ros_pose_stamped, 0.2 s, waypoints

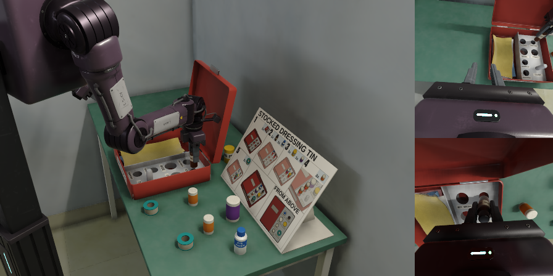R 485 -129 94, 0 0 -100, -44 -90 0, 27. L 392 258 237, 64 -31 -71, -44 -90 0, 30. Base. Camera -375 -935 868, 65 56 -51, 65 -76 0
right_pose: {position: {x: 0.4855, y: -0.1290, z: 0.0942}, orientation: {x: 0.975, y: -0.223, z: -0.002, w: 0.001}}
right_gripper: {position: 0.0269}
left_pose: {position: {x: 0.3919, y: 0.2583, z: 0.2372}, orientation: {x: 0.899, y: -0.210, z: 0.374, w: 0.086}}
left_gripper: {position: 0.0300}
base: {forward: 0.0000, left: 0.0000, turn_left: 0.000}

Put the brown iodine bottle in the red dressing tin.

right_pose: {position: {x: 0.4846, y: -0.1295, z: 0.0819}, orientation: {x: 0.975, y: -0.223, z: -0.001, w: 0.000}}
right_gripper: {position: 0.0000}
left_pose: {position: {x: 0.3918, y: 0.2582, z: 0.2373}, orientation: {x: 0.899, y: -0.210, z: 0.374, w: 0.086}}
